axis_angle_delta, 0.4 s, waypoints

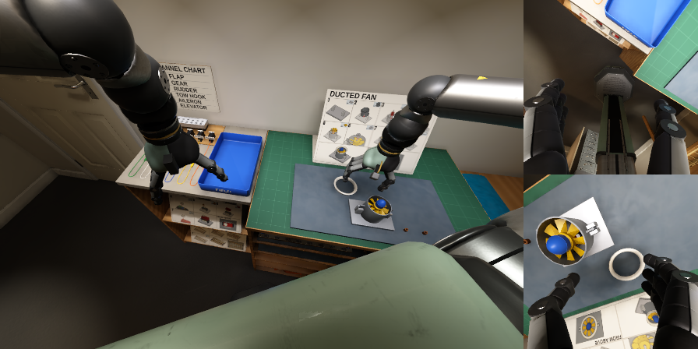R 378 -465 963, 0 0 -100, 72 69 0, 94, tips 0 -57 145, 23 55 147, 0 55 147, -23 55 147. L 405 67 1121, 0 0 -100, 0 -100 0, 126, tips 0 76 145, 23 -74 147, 0 -74 147, -23 -74 147. Base. Camera 126 -24 1470, 59 -17 -79, -28 -96 0

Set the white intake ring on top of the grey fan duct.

right position: 4.8 0.8 -5.5; rotation: -0.07 0.09 0.99 3.8; gripper: 9.8; thumb: 0.0 -0.2 0.0; index: 0.0 0.2 0.0; middle: 0.0 0.2 0.0; ring: 0.0 0.1 -0.1
left position: 0.0 0.0 0.0
base: 0.0 0.0 0.0
